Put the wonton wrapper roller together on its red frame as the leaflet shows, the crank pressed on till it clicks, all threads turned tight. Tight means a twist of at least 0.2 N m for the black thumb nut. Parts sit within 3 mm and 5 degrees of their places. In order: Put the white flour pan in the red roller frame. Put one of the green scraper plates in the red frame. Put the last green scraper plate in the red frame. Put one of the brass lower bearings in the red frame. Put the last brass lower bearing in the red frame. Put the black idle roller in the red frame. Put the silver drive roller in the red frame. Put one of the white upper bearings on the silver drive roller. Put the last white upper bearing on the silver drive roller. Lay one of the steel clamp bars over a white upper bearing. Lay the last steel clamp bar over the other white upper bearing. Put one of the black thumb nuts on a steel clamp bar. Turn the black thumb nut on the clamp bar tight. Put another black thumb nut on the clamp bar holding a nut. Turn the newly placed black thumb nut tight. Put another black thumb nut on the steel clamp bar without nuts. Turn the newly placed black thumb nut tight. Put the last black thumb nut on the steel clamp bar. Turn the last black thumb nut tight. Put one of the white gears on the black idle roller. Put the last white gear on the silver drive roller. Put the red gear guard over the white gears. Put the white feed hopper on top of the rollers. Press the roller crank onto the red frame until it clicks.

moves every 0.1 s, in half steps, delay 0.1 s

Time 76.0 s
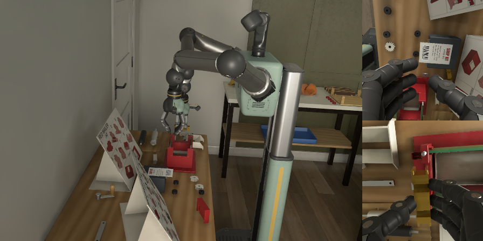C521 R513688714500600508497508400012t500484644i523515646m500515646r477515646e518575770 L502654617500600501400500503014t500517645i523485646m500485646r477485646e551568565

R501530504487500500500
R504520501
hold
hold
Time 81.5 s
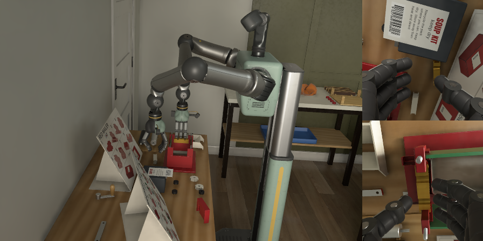C521 R513699714501600505497505400027t500477645i523521646m500522647r477521647e516584771 L479693644503600500401503484030t500525645i523478646m500477646r477477646e518584594

L459576552500490500500
L464578550502490501500e464556571
L469576541502490501500e473558563
L480568525499492502500e482560540
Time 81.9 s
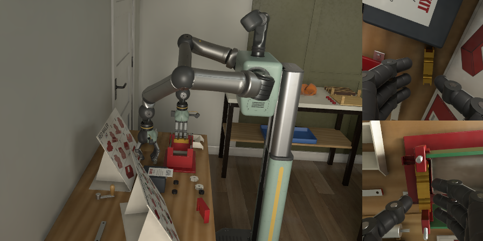C521 R513699714501600505497505400027t500477645i523521646m500522647r477521647e516584771 L471710655504600501403504476030t500525645i523478646m500477646r477477646e510597608

L492554512499496502500e490558520
L501530502e498536508
Le500516500
hold
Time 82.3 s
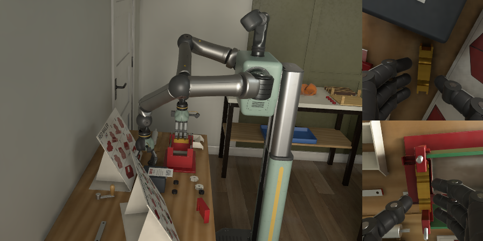C521 R513699714501600505497505400027t500477645i523521646m500522647r477521647e516584771 L469718656503600501403504474030t500525645i523478646m500477646r477477646e509604610

hold
hold
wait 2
L501498498
hold
